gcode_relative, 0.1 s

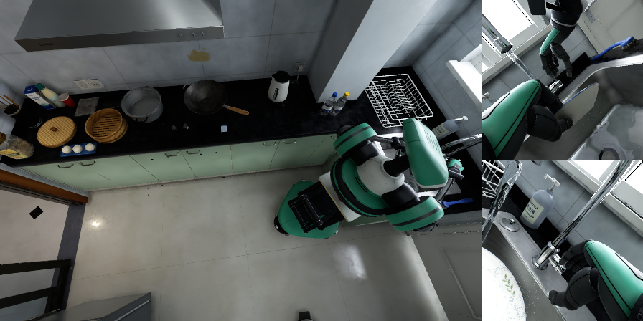R 717 -141 453, 39 8 -92, 90 18 40, 50, tips 15 14 125, 21 79 125, 4 79 125, -12 79 122, -27 82 109. L 612 -22 409, 39 -38 -84, -60 59 -54, 0, tips 17 -35 124, 21 -49 125, 5 -46 123, -12 -46 121, -28 -50 108. Base. Camera -704 16 1617, 19 35 -92, 90 -44 1

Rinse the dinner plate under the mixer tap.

T2 G91 G1 X0.8 Y3.9 Z-0.1
